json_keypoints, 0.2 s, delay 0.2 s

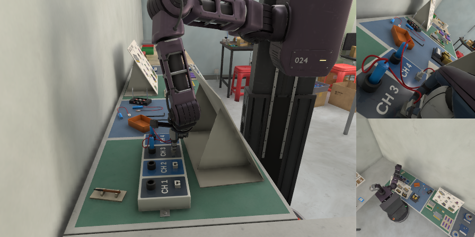R 219 -411 57, -8 -10 -99, -99 -11 9, 0, tips 11 32 103, 14 50 105, 6 38 53, -9 36 47, -18 35 43. Base. Camera 897 -346 460, -91 -7 -41, -7 100 0
{"arm": {"points": [228.6, -398.5, 176.1, 229.3, -409.7, 56.2, 209.5, -411.9, 58.0], "thumb": [11.1, 32.0, 102.9], "index": [13.6, 49.8, 105.2], "middle": [5.6, 37.7, 52.5], "ring": [-8.6, 36.2, 46.9], "little": [-18.3, 35.0, 42.6]}, "base": [0.0, 0.0, 0.000]}

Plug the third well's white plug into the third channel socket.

{"arm": {"points": [228.2, -398.3, 175.2, 229.6, -409.2, 55.2, 209.2, -411.5, 57.0], "thumb": [12.2, 40.0, 99.3], "index": [15.1, 39.8, 101.2], "middle": [5.5, 37.7, 52.4], "ring": [-8.7, 36.1, 46.6], "little": [-17.7, 34.2, 43.3]}, "base": [-0.2, 0.0, 0.000]}
